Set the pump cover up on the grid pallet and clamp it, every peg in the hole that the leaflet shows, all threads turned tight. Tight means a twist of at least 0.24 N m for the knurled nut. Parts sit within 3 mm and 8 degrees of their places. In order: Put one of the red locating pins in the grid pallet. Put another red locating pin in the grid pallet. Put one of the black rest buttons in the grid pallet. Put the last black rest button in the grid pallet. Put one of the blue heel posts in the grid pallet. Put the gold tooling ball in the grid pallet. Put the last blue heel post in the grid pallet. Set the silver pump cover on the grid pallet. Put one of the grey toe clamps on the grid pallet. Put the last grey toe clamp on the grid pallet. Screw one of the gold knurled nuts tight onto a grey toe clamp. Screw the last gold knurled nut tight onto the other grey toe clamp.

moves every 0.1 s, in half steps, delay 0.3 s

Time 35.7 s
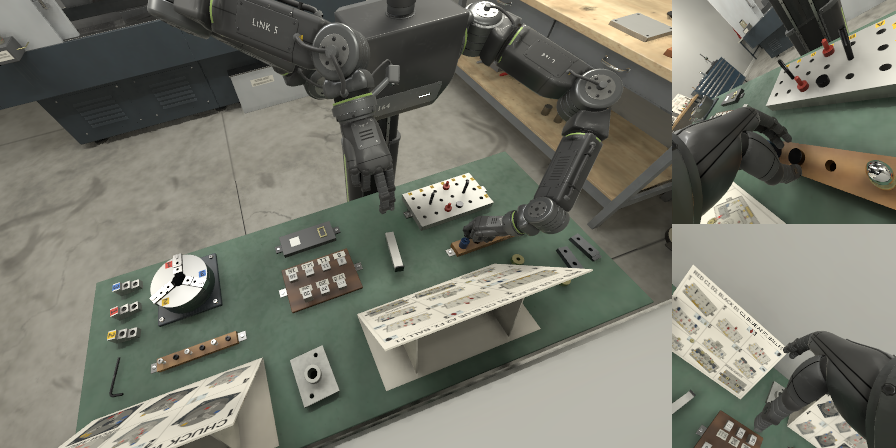C556 R508597335500600500532500405081t513489603i520589604m505590605r492533556l482532551e434544395 L587693363500600500590500455032t513483605i520439606m505439605r491466555l482467550e636615408

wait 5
L501500504
hold
hold
L500498502
hold
L500498502
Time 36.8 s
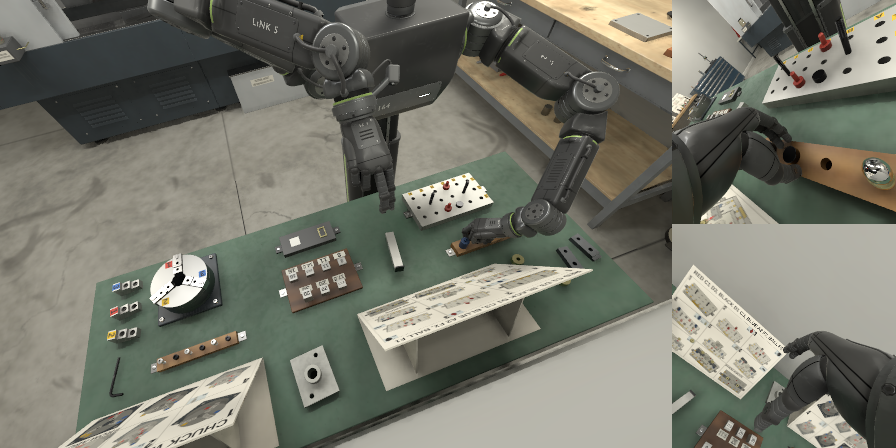C556 R508597335500600500532500405081t513489603i520589604m505590605r492533556l482532551e434544395 L587696364500600500590500455032t513483605i520439606m505439605r491466555l482467550e636616408

Lt500494500i500506500m501505500
L502500501
L504502499t500494500i500507500m500505500
Lt500495500i500507500m500505500
Lt500495499i500507499m500505500
Lt500499499i499502499m500505500
Lt500495499i499504499m500501500
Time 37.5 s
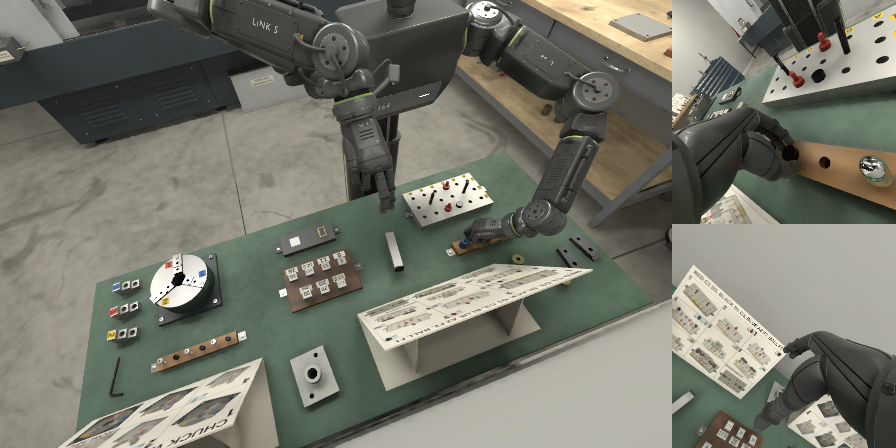C556 R508597335500600500532500405081t513489603i520589604m505590605r492533556l482532551e434544395 L588696363500600500590500455019t513477605i520445606m505444605r491466555l482467550e636616409

Lt501490497i499506498m500502498r500500499l500500499
Lt501486496i499508498m500504498r500500497l501500498
hold
L500494502i498509498m499505498r500500498l501500498
L501482504m499506498r500500498l501500498
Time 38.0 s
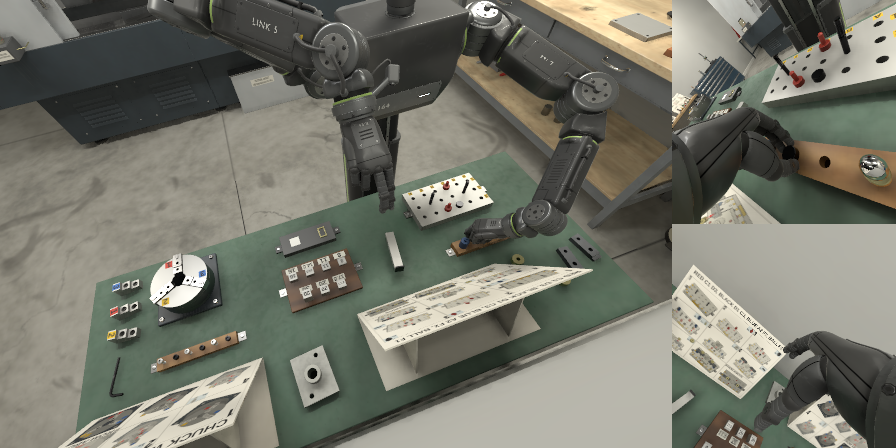C556 R508597335500600500532500405081t513489603i520589604m505590605r492533556l482532551e434544395 L588696363500600500590500455016t513475604i521447606m506446605r491466555l482467550e635616408

L500466502r500500498
L500454502r500500498l500500498
L493440514500506500500e516462506
L484428537500514500500r500500498l500500498e521454509
L472426562500524500500e525454517
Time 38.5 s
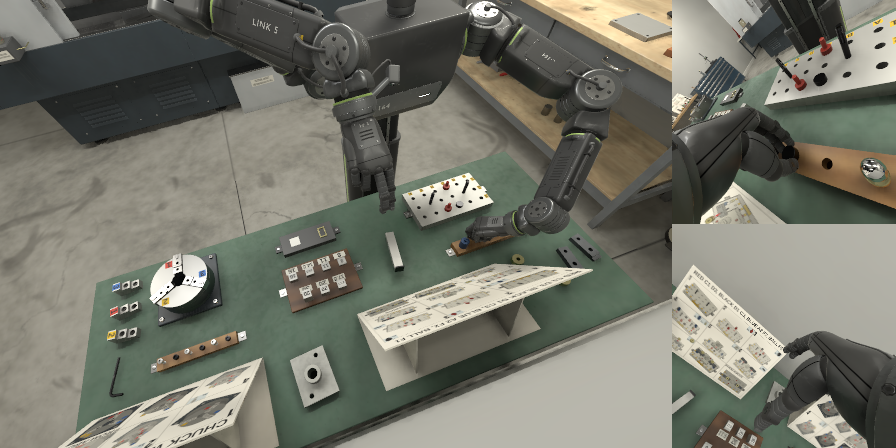C556 R508597335500600500532500405081t513489603i520589604m505590605r492533556l482532551e434544395 L588692363500600500590500455015t512475604i520447606m505447605r492466551l483467546e636615409

L463442585502528500500e524468521
L455462602502530501500r500499499l500499499e519476518
L451480611502530501500
L450492613502530501500
L450498615502530500500
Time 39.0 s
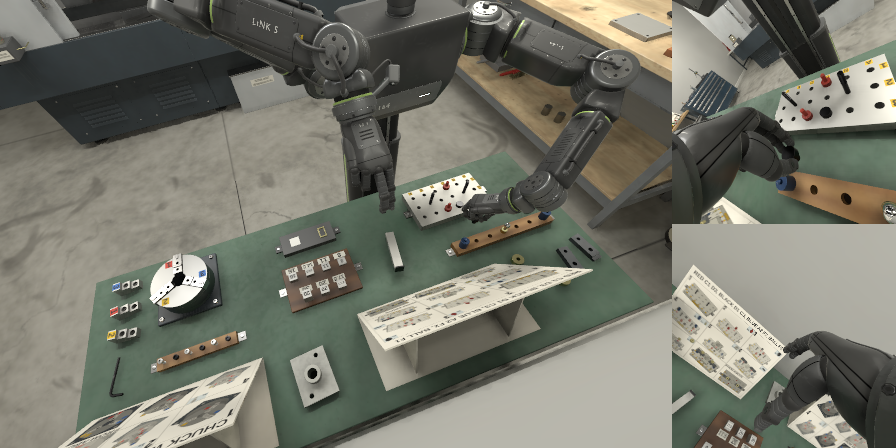C556 R508597335500600500532500405081t513489603i520589604m505590605r492533556l482532551e434543395 L583679374501600499583499444015t512475604i520448606m505447605r492466549l482467544e641606412

L450506615500530500500r500499499l500499499e498504499
L450514615500530502500e489510490
L454530604502530501500
L461550586502528501500
L474558560502522501500
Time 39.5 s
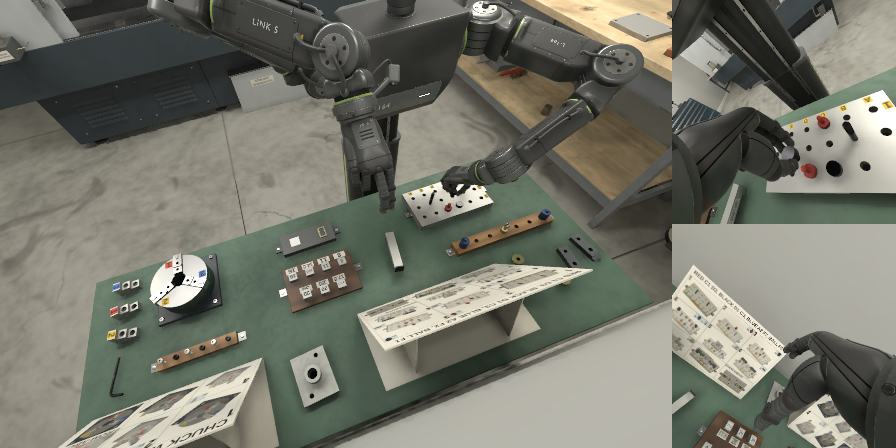C556 R508597335500600500532500405081t513489603i520589604m505590605r492533556l482532551e434544395 L572678398501600499568499427015t512475604i520448606m505447605r492465548l482466543e643605415

L487552532
L495536514500504500500
L499520504
hold
hold
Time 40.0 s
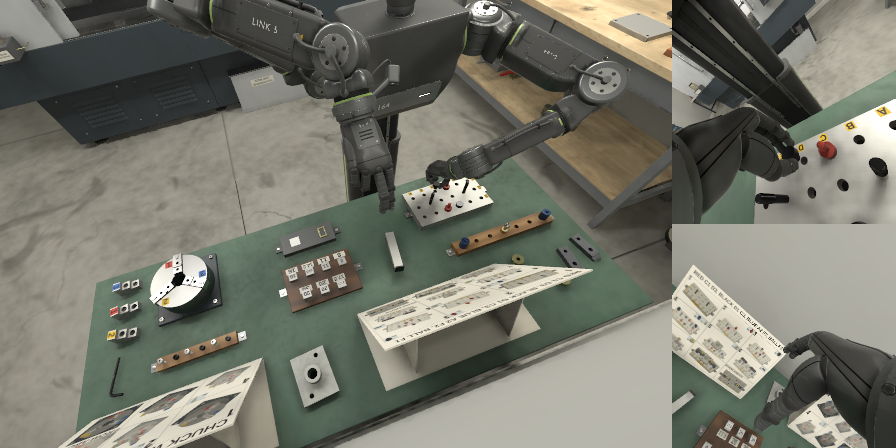C556 R508597335500600500532500405081t513489603i520589604m505590605r492533556l482532551e435543395 L566688412500600500555500417015t512475604i520448606m505447605r492465547l482465543e639612411

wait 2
L502498501
L506500501
L506502501
L502504501
L500506502
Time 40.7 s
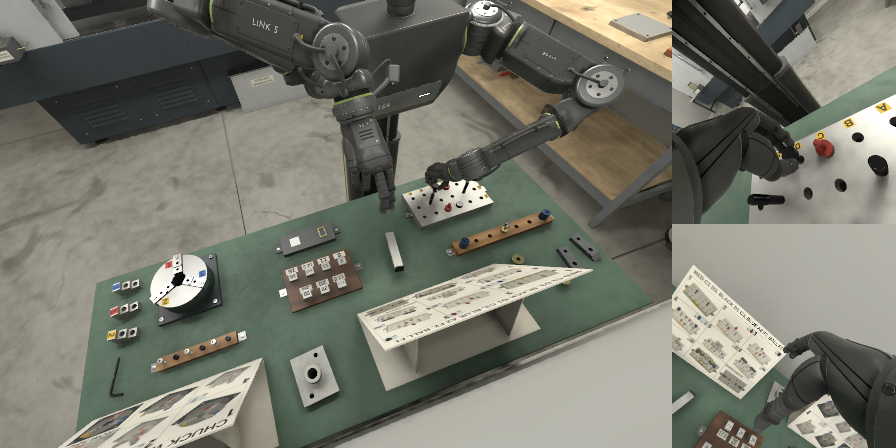C556 R508597335500600500532500405081t513489603i520589604m505590605r492533556l482532551e435543395 L566690412500600500555500417015t512475604i520448606m505447605r492465547l482465543e639613411

hold
L500504502
L500506502
L501508504
L501510504
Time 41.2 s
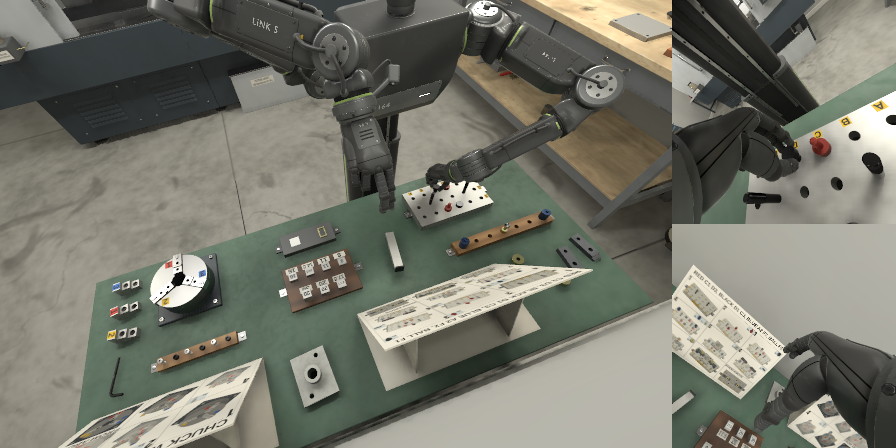C556 R508597335500600500532500405081t513489603i520589604m505590605r492533556l482532551e435543395 L566691412500600500556500417015t512475604i520448606m505447605r492465547l482465543e639614411

L500510502
L499510502t503488497i498509497m500505497r500499499
L499510502
L500510502
hold
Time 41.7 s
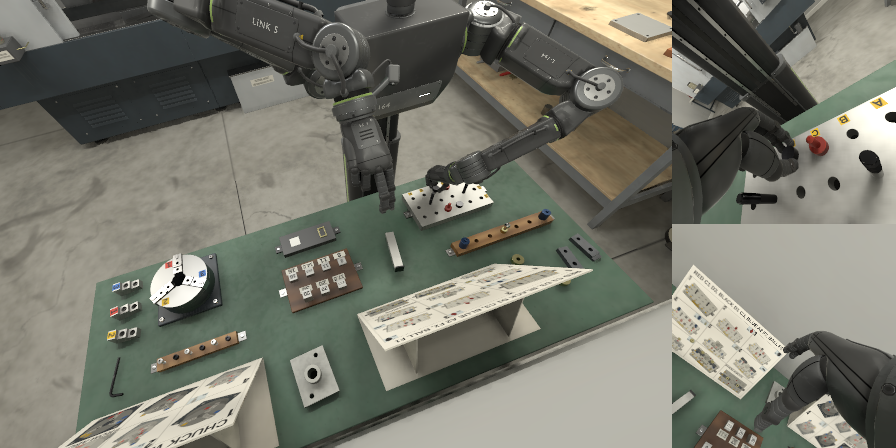C556 R508597335500600500532500405081t513489603i520589604m505590605r492533556l482532551e435543395 L566693412500600500555500417015t512475604i520448606m505447605r492465547l482465543e639615411

hold
hold
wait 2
Lt501487496i499508497m500503499
hold
hold
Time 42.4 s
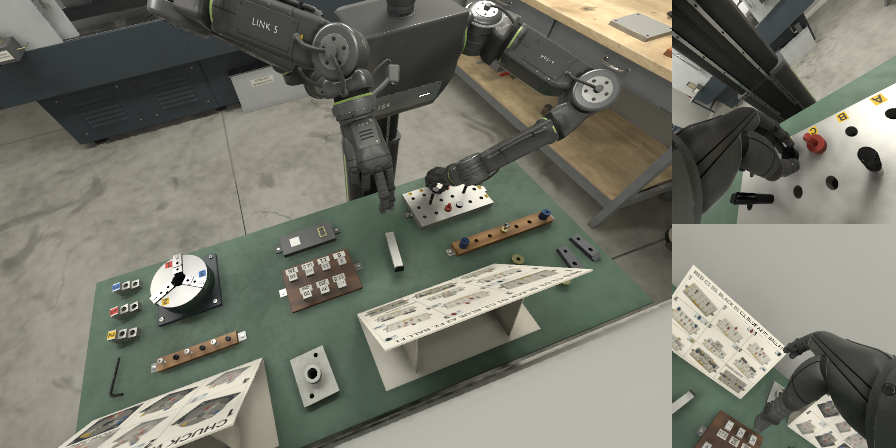C556 R508597335500600500532500405081t513489603i520589604m505590605r492533556l482532551e434543395 L566694412500600500555500417015t513476605i520448606m505448604r492464547l482465543e638616411

L499498502t501490497i499506498
Lt500496499i500503499m500501499
L500496502t500501500i500499500m500499500
L500494502t500501500m500499500
L500486502t501502500i499498500m500498500
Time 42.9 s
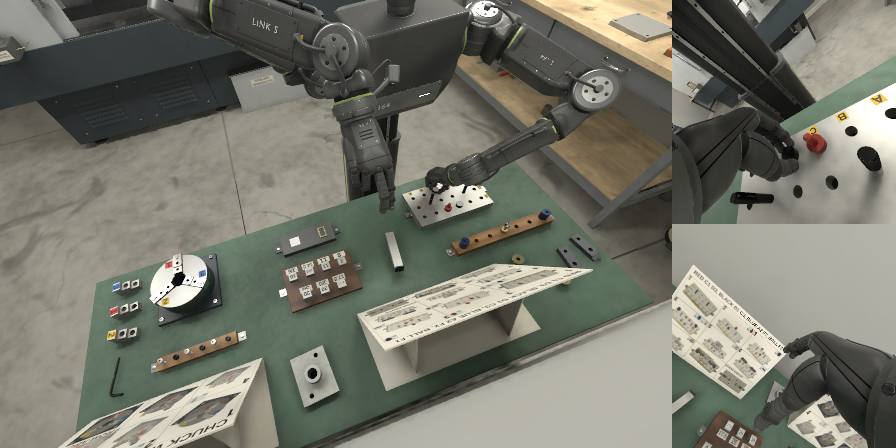C556 R508597335500600500532500405081t513489603i520589604m505590605r492533556l482532551e435543395 L566694412500600500556500417016t512475604i520448606m505447604r492464547l482465543e638616411

L504478499500498500500t501502500i500498500m500498500
L522470482500488500500t500505500i500494500m500495500r500500501l500500501
L546466462500476500500t500506500i500491500m500493501r500501503l500500502
L568470440500466500500i500493500l501502503
L583478428500460500500r500502505l501502504
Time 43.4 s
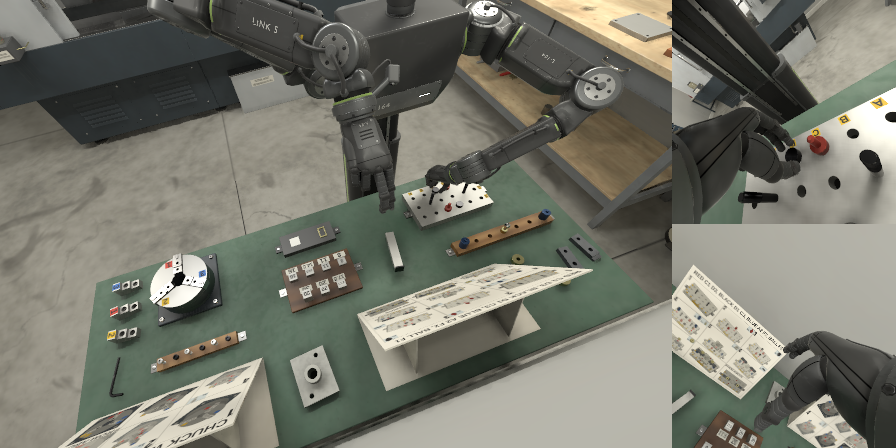C556 R508597335500600500532500405081t513489603i520589604m505590605r492533556l482532551e435543395 L567692412500600500556500417022t513479605i520445606m505444604r492464547l482465543e639615411

L592486422500458500500r500500503l500501502e537476551
L599488424500456500500r500500503l500500501e533478550
L602490430498456500500r500500502l500500501e528482547
L606490437500456498500
L611490448500456498500r500500502l500500501
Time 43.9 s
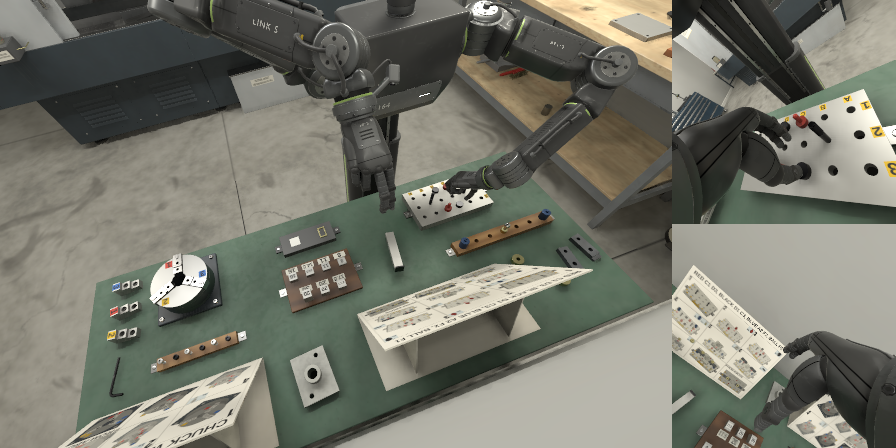C556 R508597335500600500532500405081t513489603i520589604m505590605r492533556l482532551e434543395 L583686398500600500576501435034t513484605i520437606m505438605r492465552l482467547e647609422

L617488457500456498500l500500501
L620490470500456498500i500501500r500500501l500500501
L623490480500456498500r500501501l500500501e518486547
L623492490500456498500l500500502
L624494494498456499500
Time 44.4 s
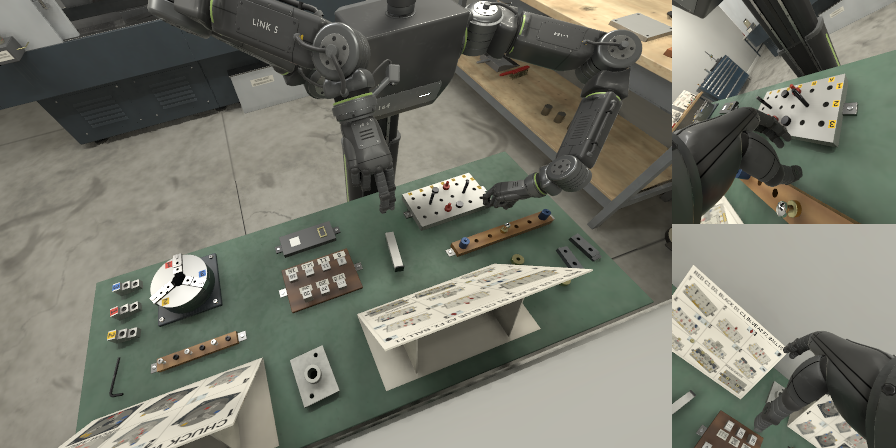C556 R508597335500600500532500405081t513489603i520589604m505590605r492533556l482532551e434544395 L607684385499600500593501464034t513484605i520437606m505438605r492466555l482467548e653606432

L619506497500456498500
L609520498500460498500
L574536500500472498500
L537544501
L509542502
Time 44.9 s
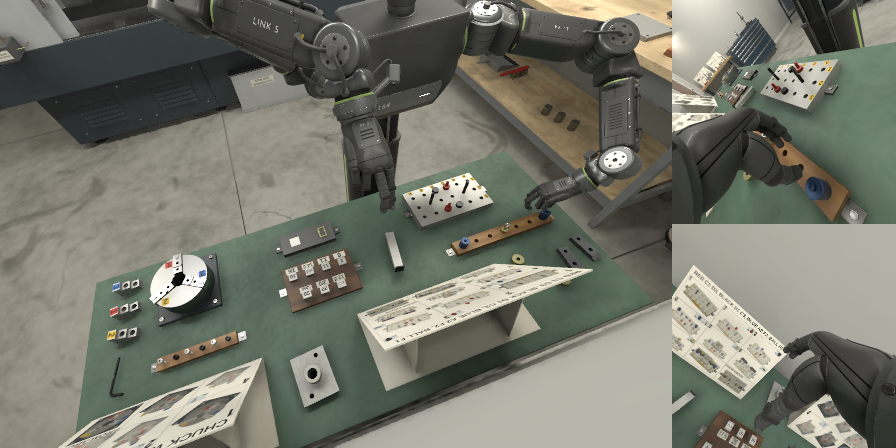C556 R508597336500600500532500405081t513489603i520589604m505590605r492533556l482532551e434544395 L636684382499600500600501500034t513484605i520438606m505438605r492466556l482467550e656606444

L499534502
hold
L497508503
hold
hold
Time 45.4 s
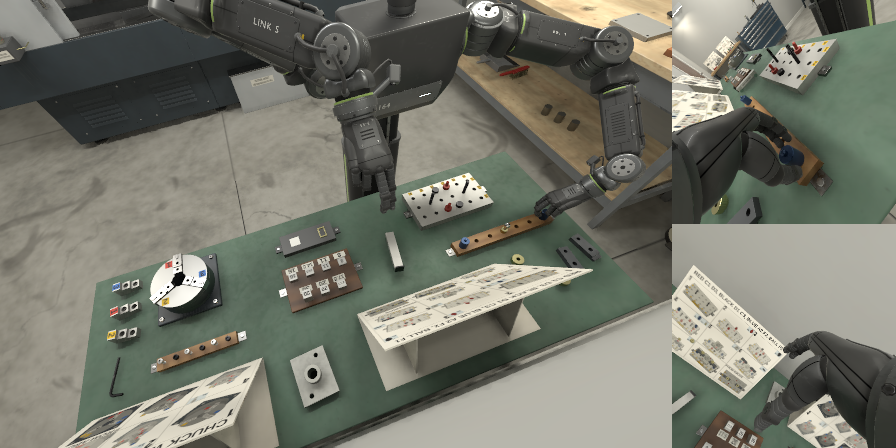C556 R508597335500600500532500405081t513489603i520589604m505590605r492533556l482532551e435543395 L641692382500600500600500506034t513484605i520438606m505438605r492466556l482467550e656609443

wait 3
L498498500
hold
L498498500
hold
hold
L500500498t500495500i500507500m500505500
L501502496500498500500
Lt500495500i500507500m500505500
Lt500495500i500507500m500505500
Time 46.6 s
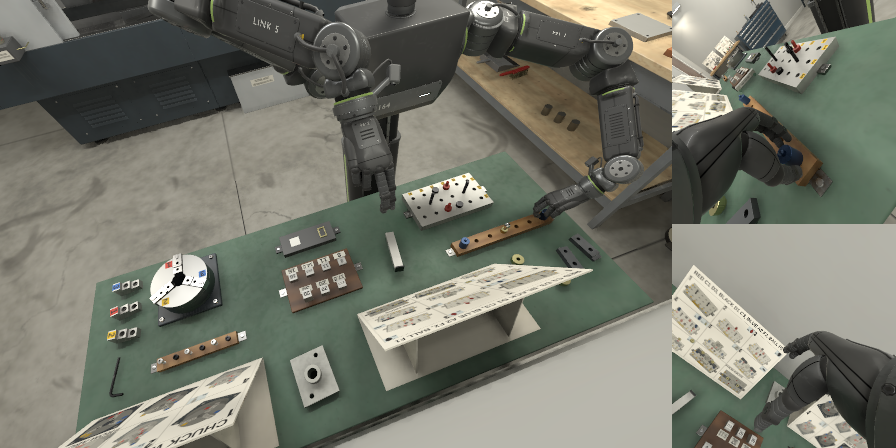C556 R508597335500600500532500405081t513489603i520589604m505590605r492533556l482532551e435543395 L640693382500600500600500506033t513484605i520438606m505438605r492466556l482467550e655610442

Lt500496500i500502499m501505500
Lt499500500m501505500
Lt500501500
Lt500492498i499507499m500503498r500500499l501500499
Lt501485496i499510498m499505497r500500497l501500498
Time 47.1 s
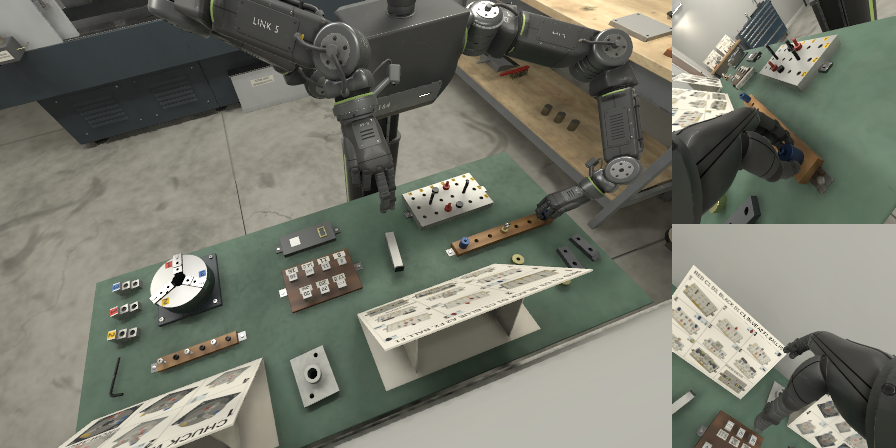C556 R508597335500600500532500405081t513489603i520589604m505590605r492533556l482532551e435543395 L641693381500600500600500507020t513478605i521446606m505446606r492466556l482467550e655610442

L500498502m499505497
L500486502m499506498r500500497l501500498e501490498
L499472502i498508498l501500498e504482501
L498458500t502486496r500500498l500500498
L493450506500502500500t503484495i498509497m500507497r500500498l500500498
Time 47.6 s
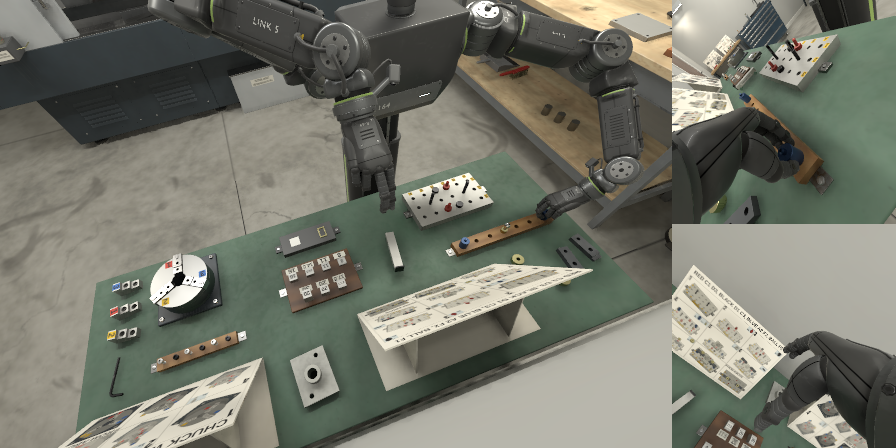C556 R508597335500600500532500405081t513489603i520589604m505590605r492533556l482532551e434543395 L641693382500600500600500507017t512477604i521448606m505447605r492467553l482467548e655610442

L467450525500512500500t503482495i498510497r500500498l500500498
L433456547500524500500r500500498
L409466566500532500500t502482494i498511496m500508496r500499498l500499498
L397474575500534502500m500508497
L393482576500536502500
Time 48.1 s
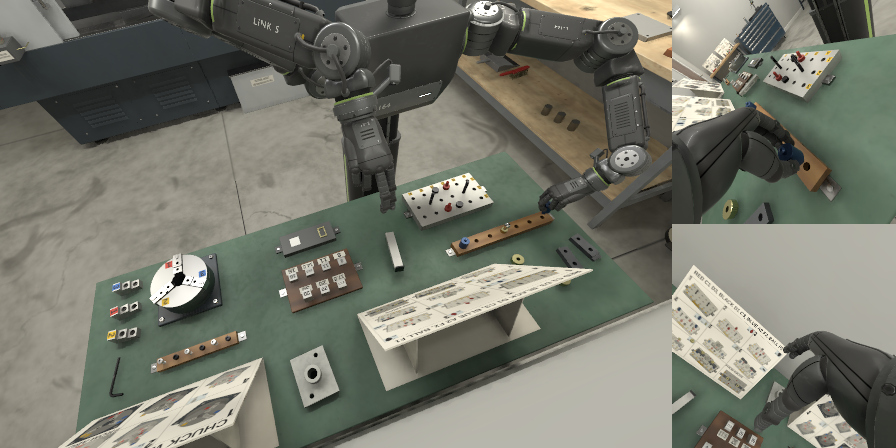C556 R508597335500600500532500405081t513489603i520589604m505590605r492533556l482532551e434543395 L638684384500600500600500503017t513477604i521447606m505447605r492467550l483467545e657605445

L391488576500536502500r499499499l500499499e502494518
L391492576500536502500e501492504
L393496576502536501500e501496496
L399508574502534501500
L409520566502532501500
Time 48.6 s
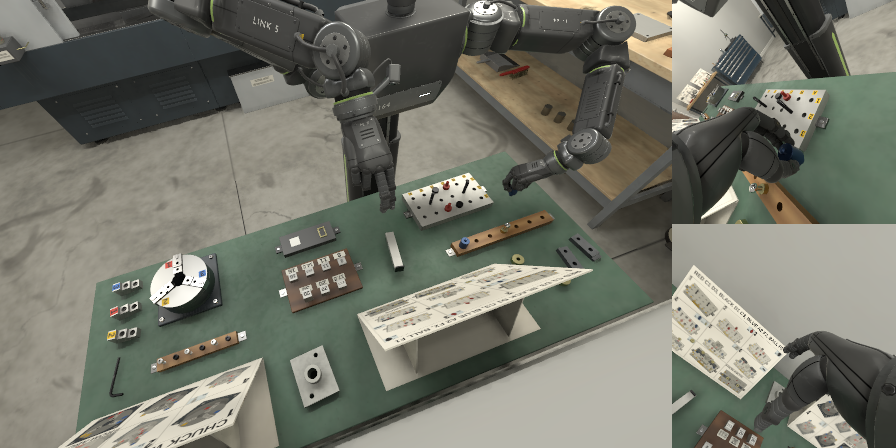C556 R508597336500600500532500405081t513489603i520589604m505590605r492533556l482532551e435543395 L616680399501600499597499477017t512477604i521448606m505447605r492465548l482466543e658603453

L439532544500522502500t503482494r500499499
L469536524
L490526509
hold
L499502502
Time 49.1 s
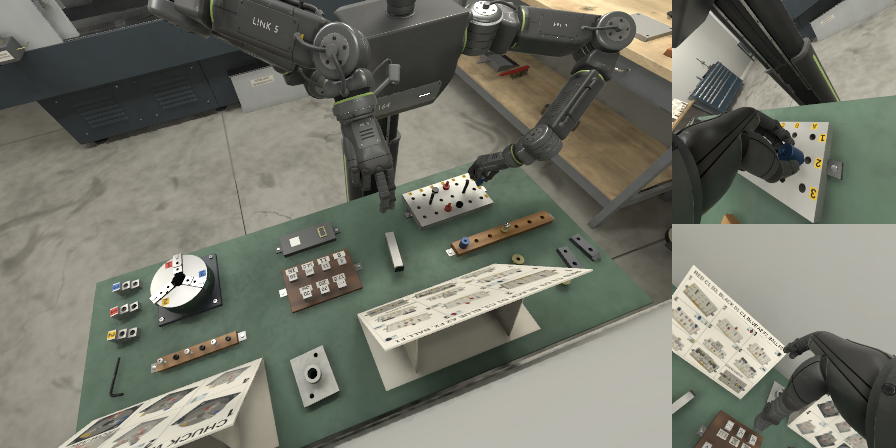C556 R508597335500600500532500405081t513489603i520589604m505590605r492533556l482532551e435544395 L598684412500600500590500456017t513477604i521448606m505447605r491465547l482465543e658604450

hold
hold
L499500502
L500504502
L500508502
L500510502
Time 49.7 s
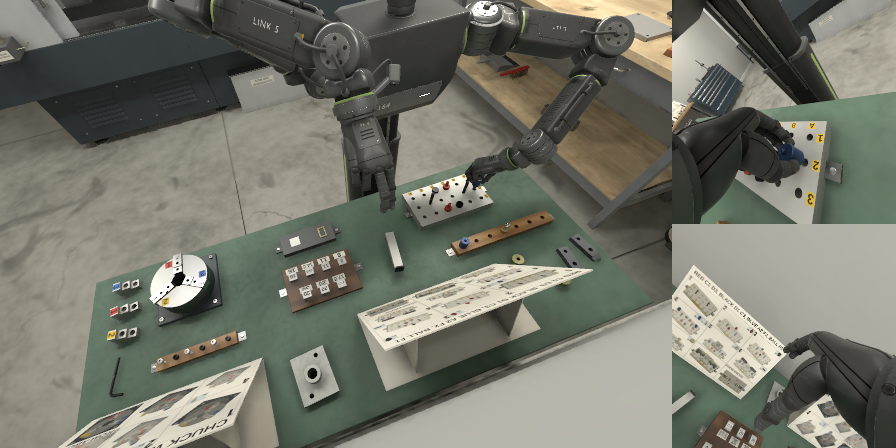C556 R508597336500600500532500405081t513489603i520589604m505590605r492533556l482532551e435544395 L597686412500600500590500455017t513477604i521448606m505447605r492464547l482465543e657606449

L499508502
hold
L498504500
L498504500
L500506500
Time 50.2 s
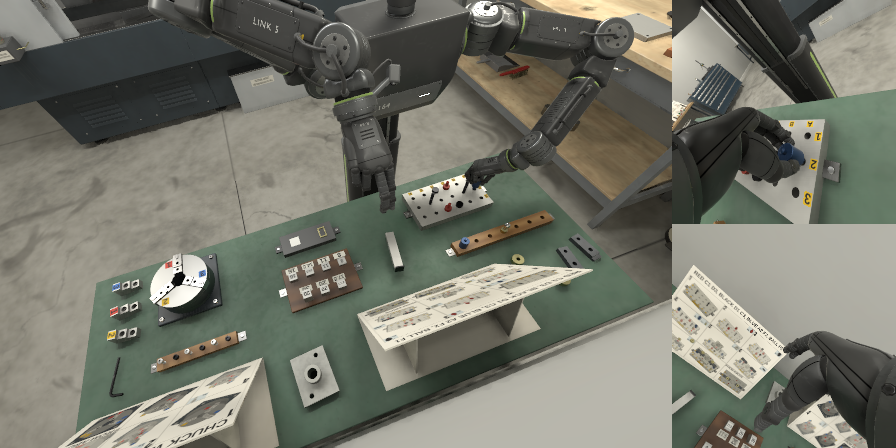C556 R508597335500600500532500405081t513489603i520589604m505590605r492533556l482532551e435544395 L597688412500600500590500456017t513477604i521448606m505447605r492464547l482465543e657607448

L500508502
L499510502
L499510502
L499510502
L499510502
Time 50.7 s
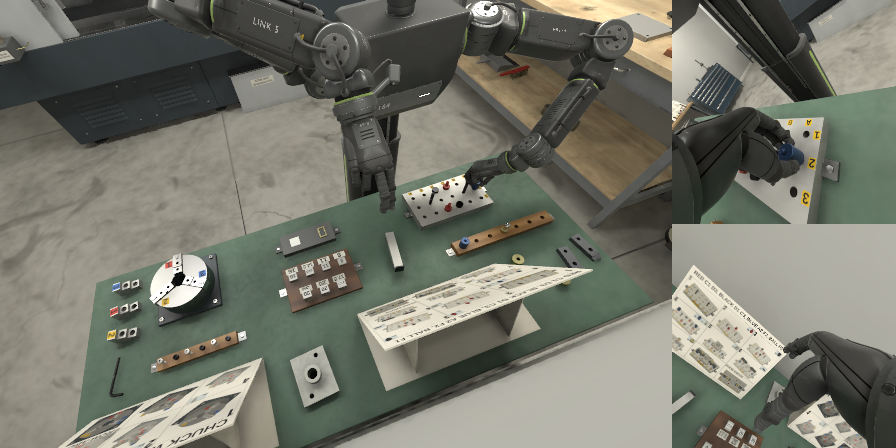C556 R508597335500600500532500405081t513489603i520589604m505590605r492533556l482532551e435544395 L597690412500600500590500456017t513477604i521448606m505447605r492464547l482465543e657607448

L499508502
hold
L499498502
hold
hold
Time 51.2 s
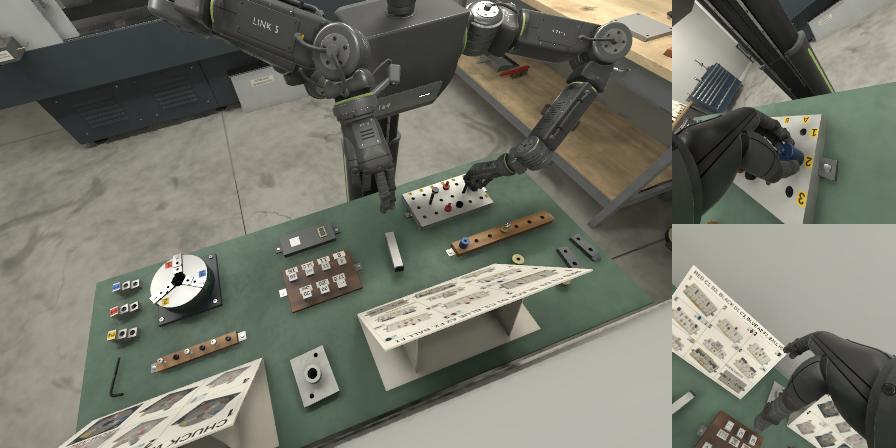C556 R508597335500600500532500405081t513489603i520589604m505590605r492533556l482532551e435544395 L597692412500600500590500456017t513477604i521448605m505448605r492464547l482465543e656608447

hold
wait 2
Lt503485496i498508498m500506498
L500498502t501494499i499503499m500502499
L500496502t500501500i500499500m500499500
L499492502t500501500m500499500
